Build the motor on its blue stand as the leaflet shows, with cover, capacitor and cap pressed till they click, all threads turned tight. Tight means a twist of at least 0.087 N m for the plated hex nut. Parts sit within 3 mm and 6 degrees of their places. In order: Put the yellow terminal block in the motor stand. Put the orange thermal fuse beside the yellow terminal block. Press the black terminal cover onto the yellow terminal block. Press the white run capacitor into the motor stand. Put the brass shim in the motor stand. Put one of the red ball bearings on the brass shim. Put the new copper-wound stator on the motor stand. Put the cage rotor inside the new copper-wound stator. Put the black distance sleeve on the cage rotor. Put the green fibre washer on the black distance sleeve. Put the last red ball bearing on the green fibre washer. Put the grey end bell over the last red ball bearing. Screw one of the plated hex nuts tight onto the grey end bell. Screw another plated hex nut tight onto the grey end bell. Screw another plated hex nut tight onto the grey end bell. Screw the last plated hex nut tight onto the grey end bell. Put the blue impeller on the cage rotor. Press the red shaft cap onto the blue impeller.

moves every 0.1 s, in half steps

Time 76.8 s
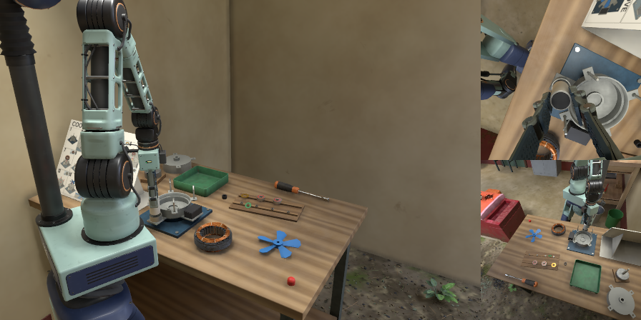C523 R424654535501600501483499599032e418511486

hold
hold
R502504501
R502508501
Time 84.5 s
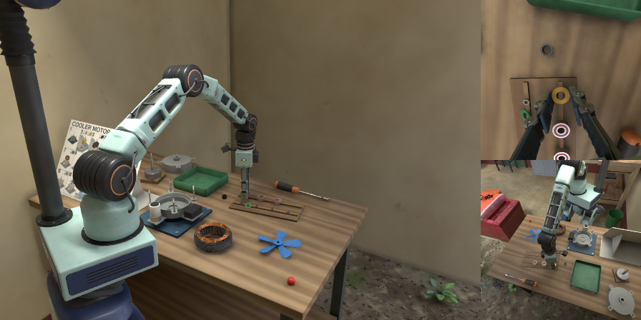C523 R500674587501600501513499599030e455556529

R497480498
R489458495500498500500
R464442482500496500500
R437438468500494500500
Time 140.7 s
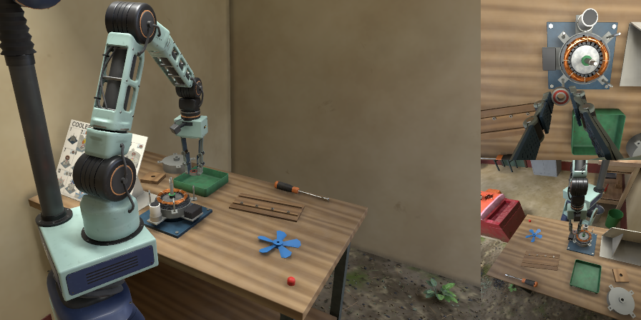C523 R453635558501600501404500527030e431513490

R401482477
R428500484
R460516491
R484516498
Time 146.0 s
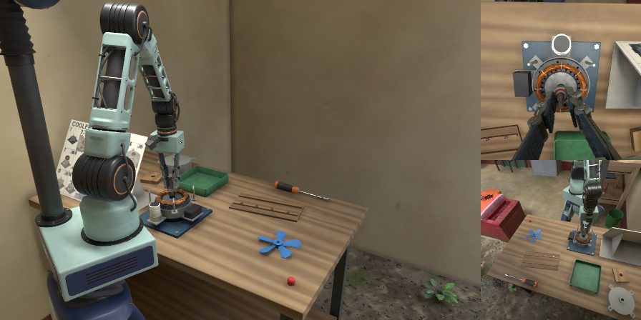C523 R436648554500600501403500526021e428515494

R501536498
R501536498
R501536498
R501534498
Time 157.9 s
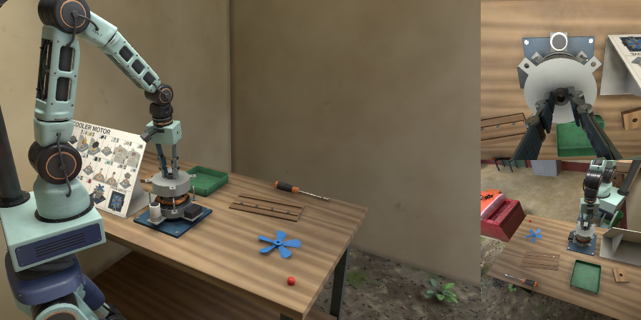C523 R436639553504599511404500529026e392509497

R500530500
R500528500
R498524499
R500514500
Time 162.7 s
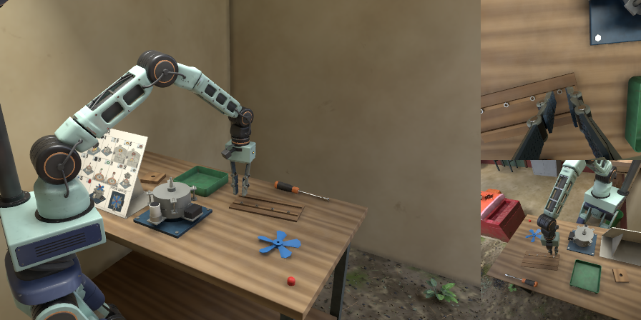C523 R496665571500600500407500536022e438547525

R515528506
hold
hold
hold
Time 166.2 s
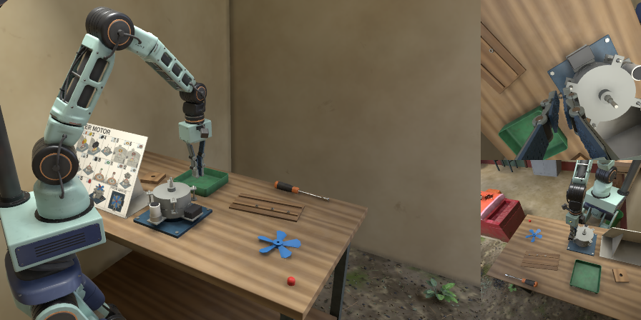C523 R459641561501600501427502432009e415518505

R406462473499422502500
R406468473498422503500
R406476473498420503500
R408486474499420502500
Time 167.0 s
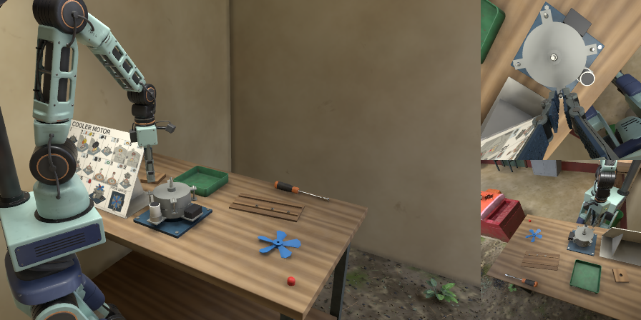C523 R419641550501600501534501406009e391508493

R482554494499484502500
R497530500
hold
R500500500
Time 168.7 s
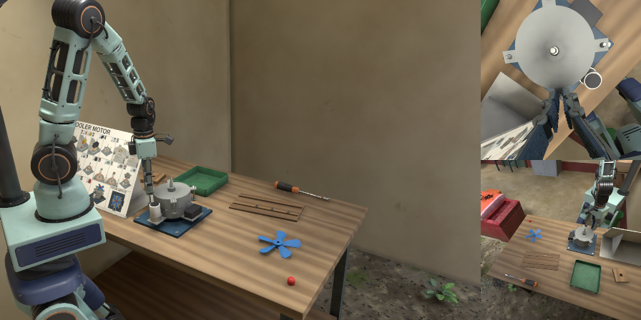C523 R417650550500600501537501407009e400511497

hold
hold
R500500500500546500500
R500500500497592500500
R500500500497610500500
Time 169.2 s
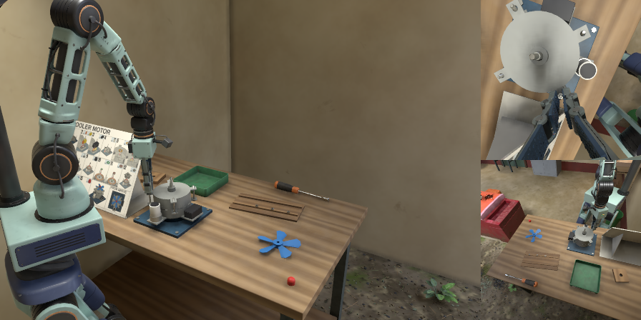C523 R417650550500600500494500400009e398511498

R500500500500610500500
R500500500500610500500
R500500500499612502500
R500500500497612500500
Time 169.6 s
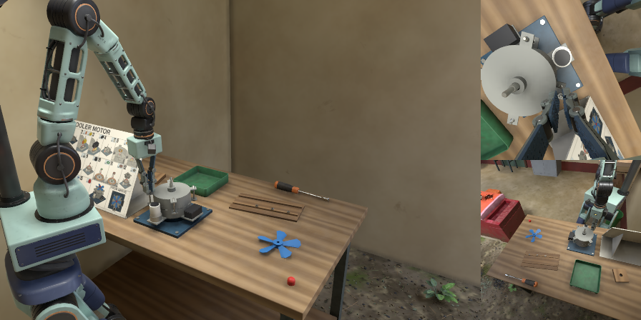C523 R417650550499600501421500438009e396510500

R500500500498608499500
R500500500500608500500
R500500500499610502500
R500500500499610502500
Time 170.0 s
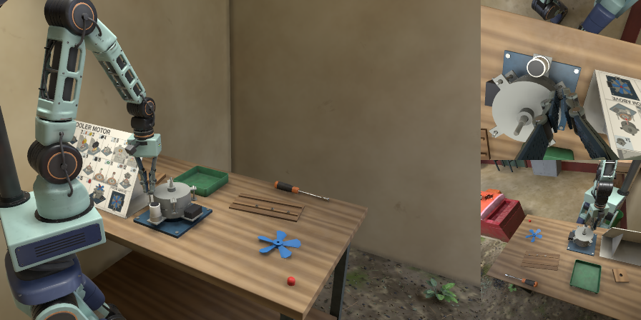C523 R418650550499600501401499517009e394510502

R500500500498612499500
R500500500498610499500
R500500500500612500500
R500500500500610500500
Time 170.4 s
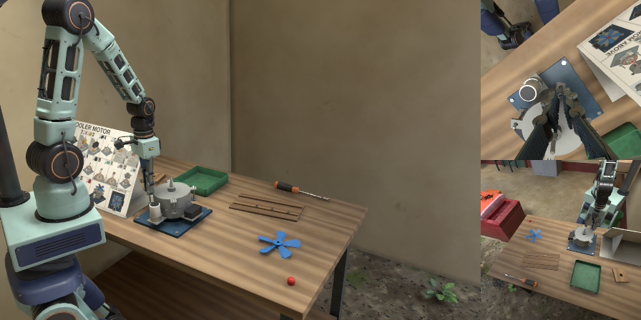C523 R418650550500600501446499584009e391510503

R500500500499610502500
R500500500499612502500
R500500500500612500500
R500500500498608499500
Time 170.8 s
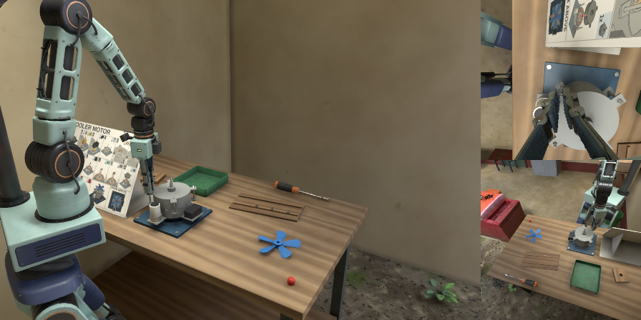C523 R418650550500600501527499596009e390510504

R499500502498610499500
R499500502500612500500
R500500500500610500500
R500500500500608500500
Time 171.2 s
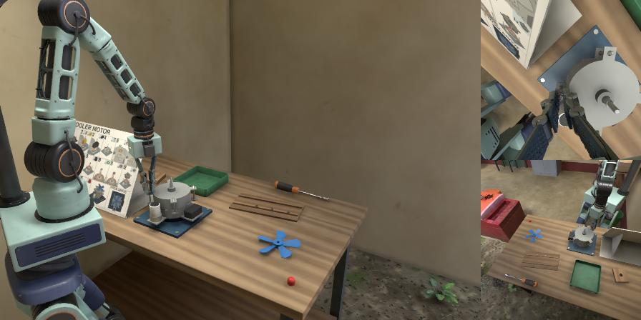C523 R417650550500600500590500544009e388510505

R500500500500600500508
R499500502500564500500
hold
hold
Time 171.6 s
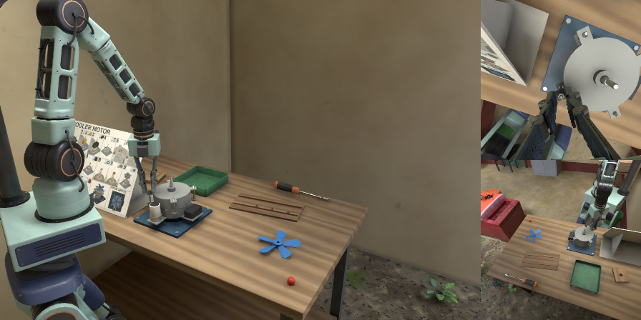C523 R417650550500600501600500507017e387510506

R501500498500492500500
R501500498500454500500
R500500500500412500500
R500500500500392500500
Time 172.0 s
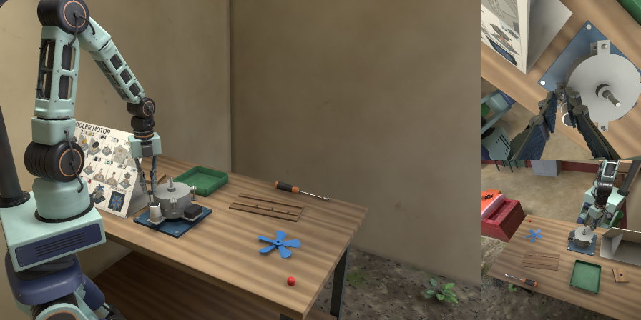C523 R417650550500600501591500540017e387510505

R500500500500390500500
R500500500500388500500
R500500500502388501500
R500502500502392501500
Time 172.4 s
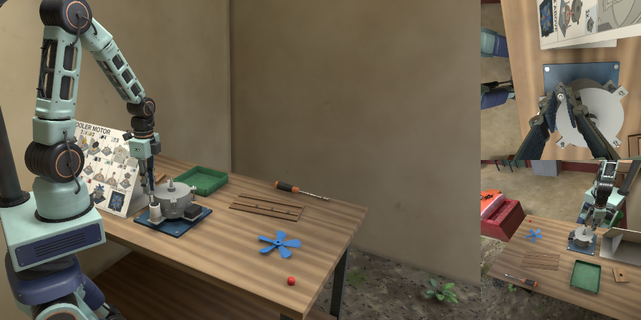C523 R417650550500600500531500595017e389510504

R500502500500392500500
R500500500500390500500
R500500500502390501500
R500500500502390501500
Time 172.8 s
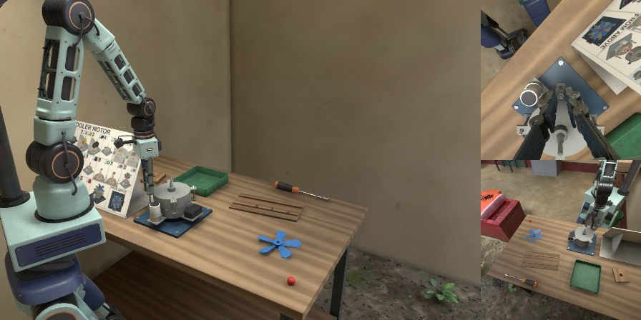C523 R417650550499600501441499581017e391510503

R500500500500388500500
R500500500501390498500
R500500500502392501500
R500500500502390501500
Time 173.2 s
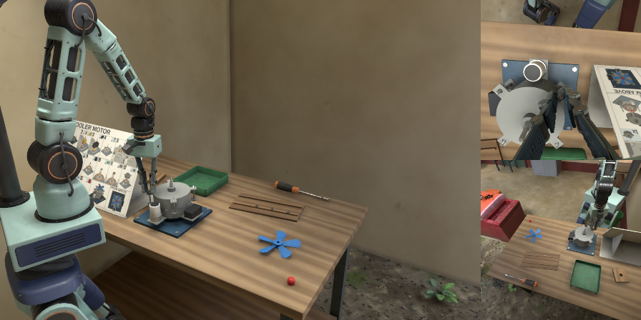C523 R418650550499600501401499511017e393510502

R500502500500392500500
R498502499501388498500
R500500500501388498500
R500498500500388500500
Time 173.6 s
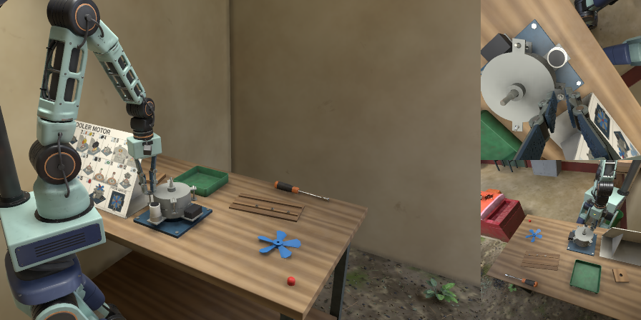C523 R417650550500600501419500442017e395511501

R502500501500398500500
R500500500502436501500
R498500499502478501500
R500500500
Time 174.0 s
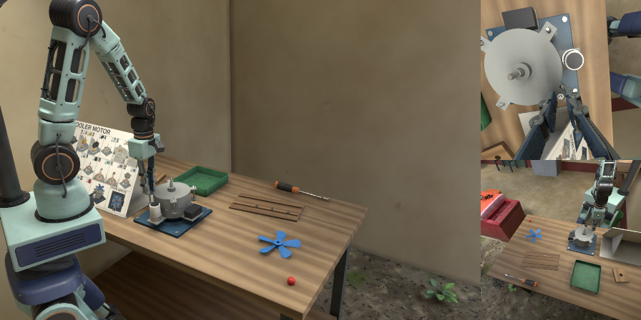C523 R417650550499600501457501410017e397511500

R500500500500500500490
hold
R500500500
hold
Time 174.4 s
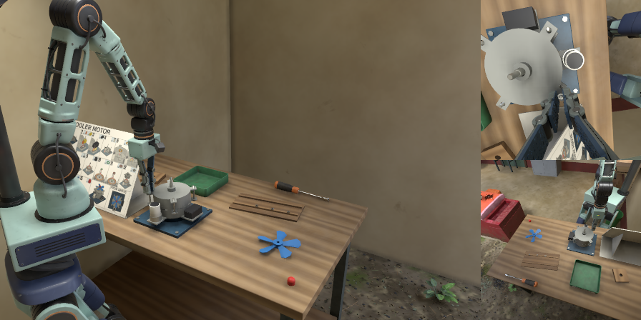C523 R417650550500600501457501410010e397511500

hold
hold
R500500500498548499500
R500500500498594499500
R500500500500608500500
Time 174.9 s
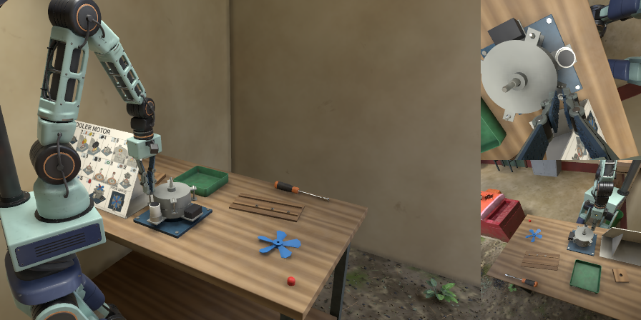C523 R417650550500600501428500430009e396511501

R500500500499610502500
R500500500499612502500
R500500500500610500500
R500500500498608499500
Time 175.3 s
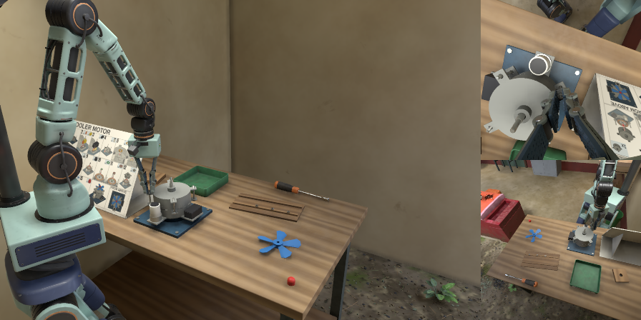C523 R417650550500600501400500506009e394510502

R500500500497610500500
R500500500499610502500
R500500500500610500500
R500500500500610500500
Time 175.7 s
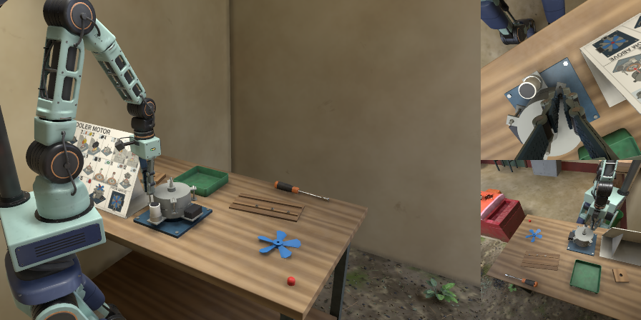C523 R418650550500600501438499579009e392510503

R500500500500610500500
R500500500498610499500
R500500500498610499500
R500500500500610500500
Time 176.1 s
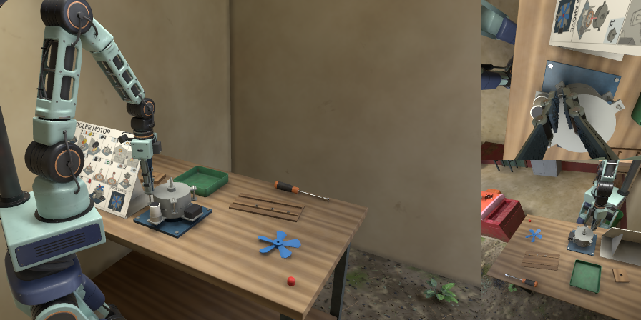C523 R417650550500600500516500599009e390510505

R500500500500610500500
R500500500500610500500
R500500500500610500500
R500500500500608500500
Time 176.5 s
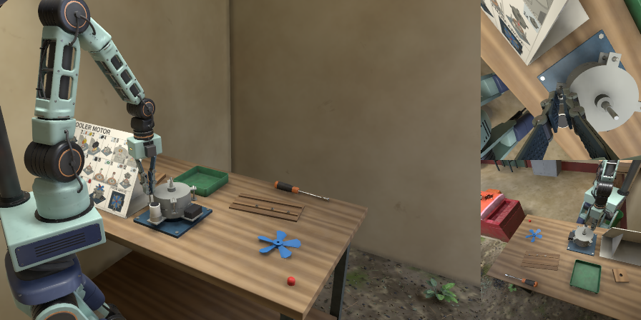C523 R417650550500600501584500554009e388510506

R499500502500602500507
R499500502500564500500
R500500500500522500500
hold
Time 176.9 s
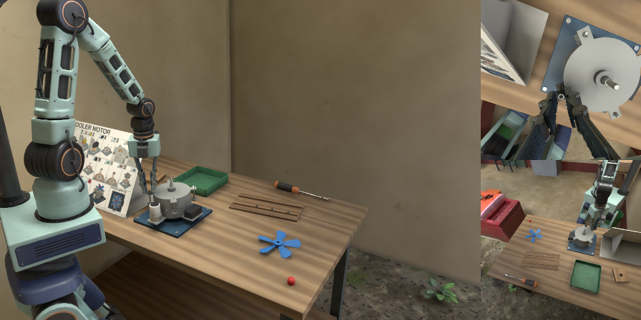C523 R417650550500600501600500507016e386510506

R500500500500492500500
R500500500500454500500
R500500500500412500500
R500500500500392500500
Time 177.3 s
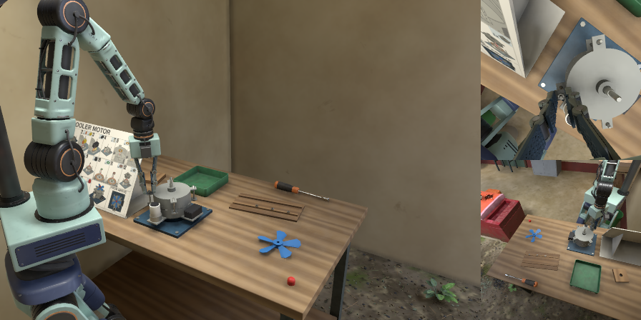C523 R417650550500600501592500540016e387510506

R500500500500390500500
R500500500500390500500
R500500500500390500500
R500500500502390501500
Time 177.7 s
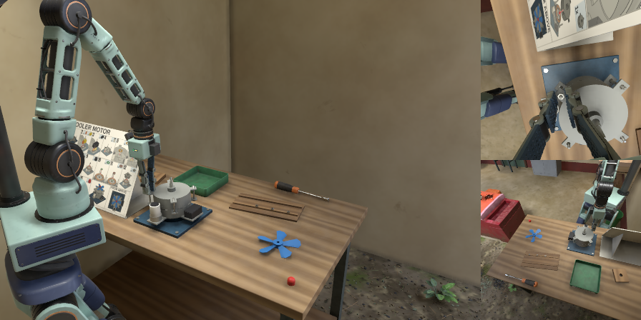C523 R417650550500600500531500595016e389510505

R500500500502390501500
R500500500500392500500
R500500500500390500500
R500500500500390500500
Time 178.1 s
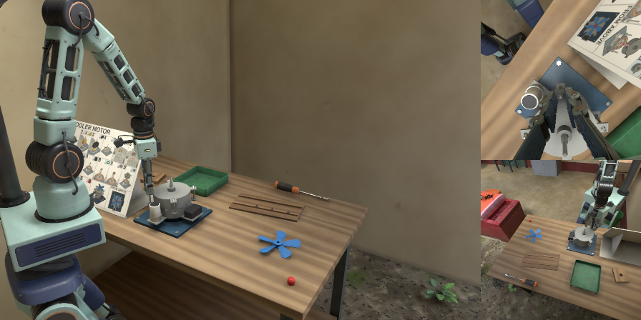C523 R417650550500600500451500587016e391510504

R500500500502390501500
R500500500502392501500
R500500500500390500500
R500500500500390500500
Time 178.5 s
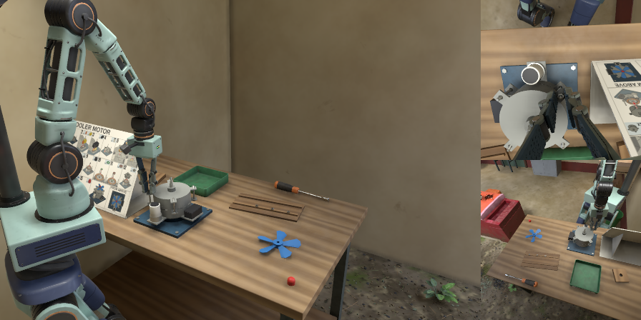C523 R417650550500600500402499521016e394510502

R500500500501390498500
R500500500503390500500
R500500500502390501500
R500500500500390500500
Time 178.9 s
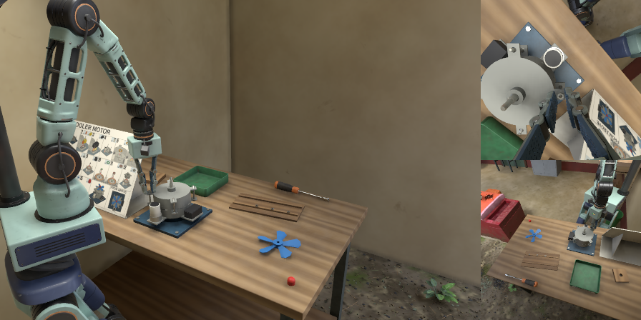C523 R417650550499600501419500441016e396511501

R500500500500398500500
R500500500500436500500
hold
hold
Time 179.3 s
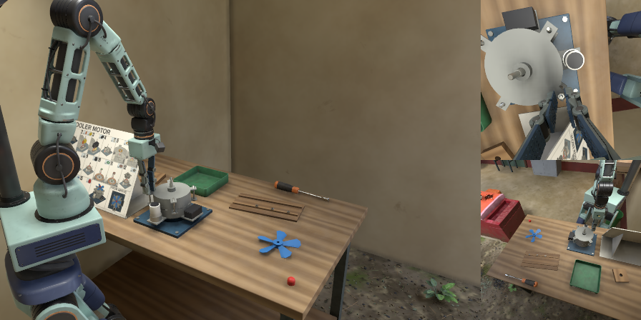C523 R418650550500600500456500410016e397511500

R498500499500500500491
hold
hold
hold
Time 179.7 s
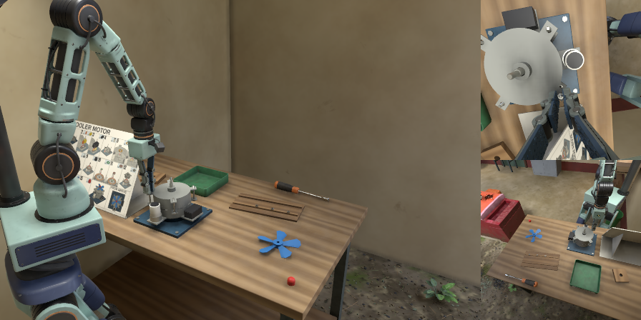C523 R417650550500600500457500410010e397511500

hold
R500500500500500500497
hold
hold
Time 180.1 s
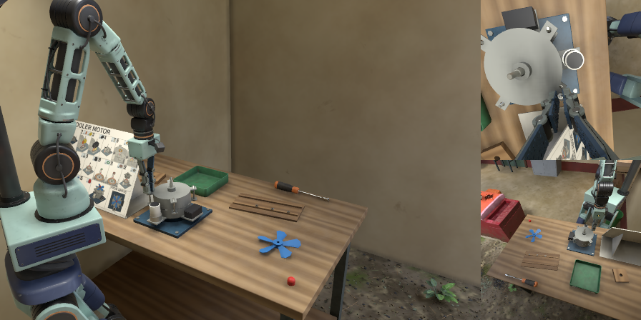C523 R417650550500600500457500410009e397511500

R501500498500548500500
R501500498500594500500
R501500498500608500500
R501500498500610500500
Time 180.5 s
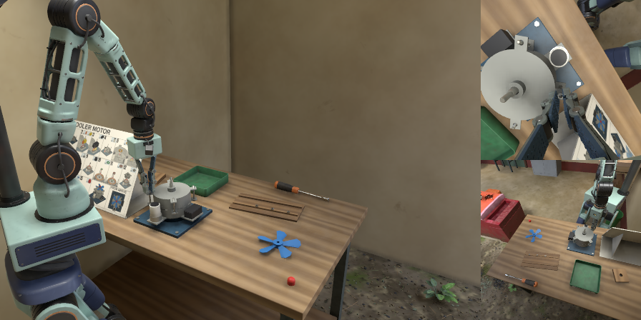C523 R417650550500600501416500446009e395511501

R500500500497612500500
R500500500497612500500
R501500498500608500500
R500500497500610500500
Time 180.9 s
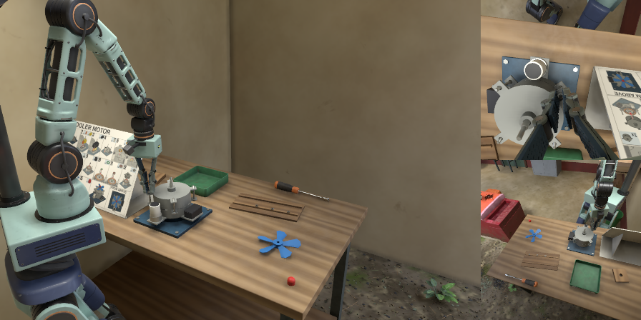C523 R418651550500600501403500526009e393510502

R498500499499612502500
R498500499497610500500
R498500499497610500500
R498500499500612500500
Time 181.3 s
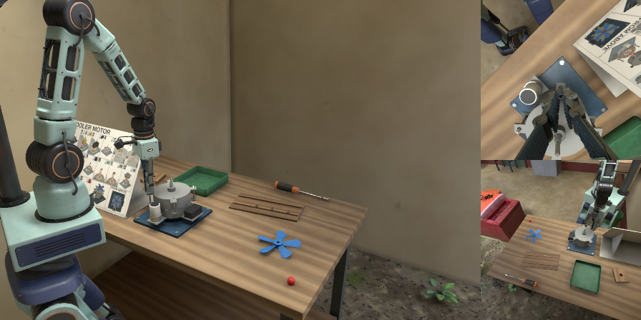C523 R418651550500600500456499590009e391510504

R498500499500610500500
R498500499499610502500
R497500500499608502500
R497500500498608499500
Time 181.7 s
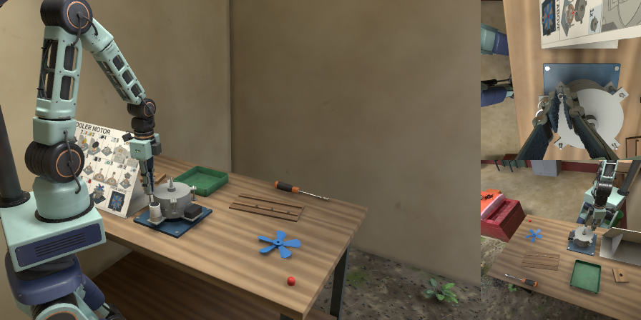C523 R418651550500600501537499593009e389510505

R497500500498610499500
R499500502500610500500
R499500502500608500500
R499500502500602500508
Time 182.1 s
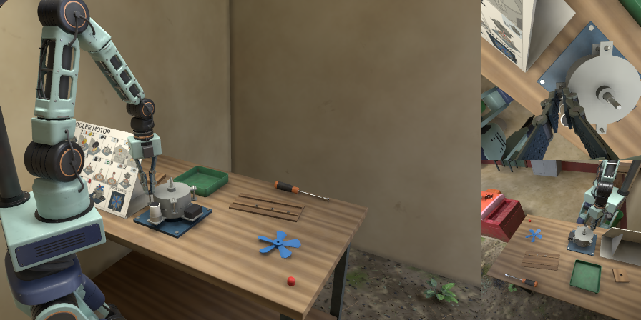C523 R417651550500600500594500535009e387510506

R499500502500566500500
hold
hold
R500500500500492500500
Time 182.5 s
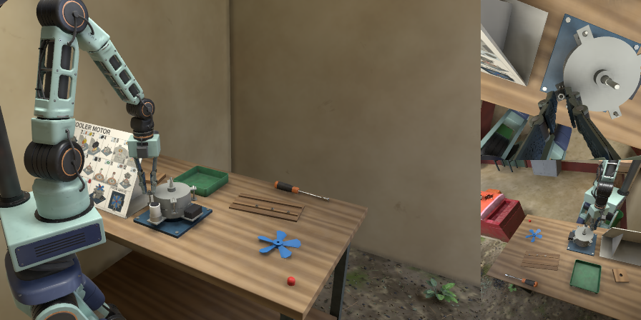C523 R417651550500600500600500507017e386510507

R500500500500454500500
R500500500502412501500
R502500501502392501500
R501500498500390500500
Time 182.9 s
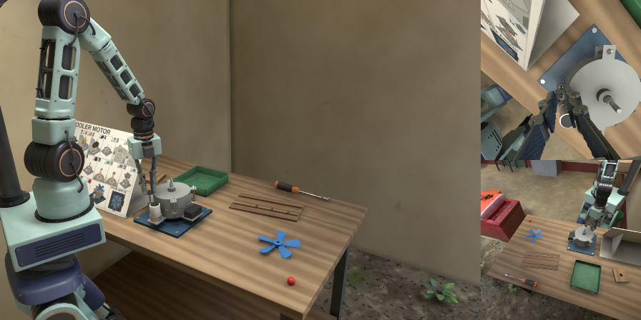C523 R417651550500600501581500558017e388510506

R500500500500390500500
R500500500500388500500
R500500500500390500500
R500500500502390501500
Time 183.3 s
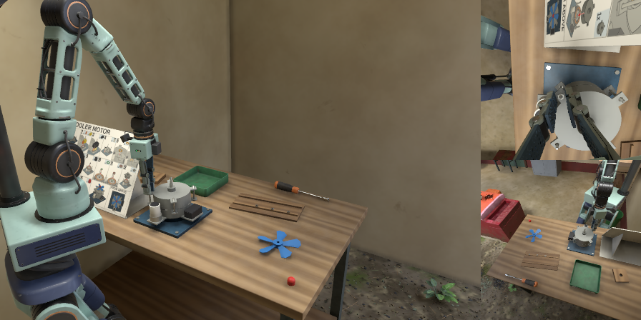C523 R417651550500600500510500599017e390510505

R500500500502392501500
R500500500500392500500
R500500500500390500500
R500500500500390500500
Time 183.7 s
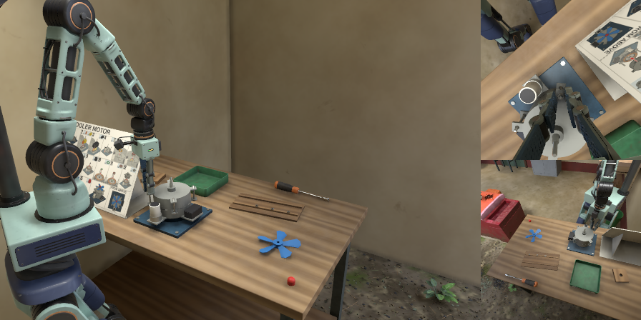C523 R417651550500600500433500575017e392510504

R500500500502390501500
R500500500502390501500
R500500500501388498500
R500500500501390498500
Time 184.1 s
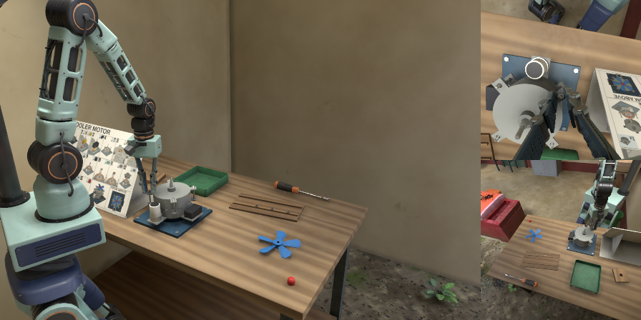C523 R417651550500600501400500501017e394511502

R500500500500390500500
R500500500500390500500
R500500500502388501500
R500500500502398501500
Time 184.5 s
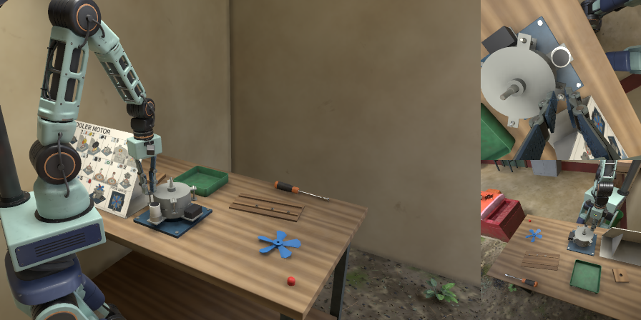C523 R417651550500600501433500426017e396511501

R500500500500436500500
R500500500
R500500500500498500500
R500500500500500500490
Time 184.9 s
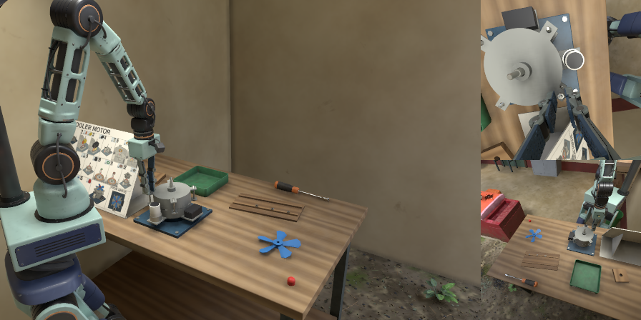C523 R417651550500600500457500410017e397511500

hold
R500500500
hold
hold
